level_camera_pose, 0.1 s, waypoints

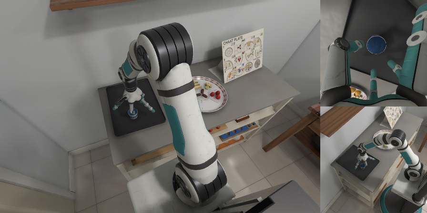R -147 705 549, 0 100 0, 8 0 100, 82, tips 0 -49 147, 113 -37 129, 29 39 147, -29 40 147, -113 -37 129. Base. Camera 1639, 0 79 61, 100 0 0
R463676387500600500508500600082t500500500i500500500m500500500r500500500l500500500 B500500500

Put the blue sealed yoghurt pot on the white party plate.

R460676385500600500503500600081t500501500r501499500
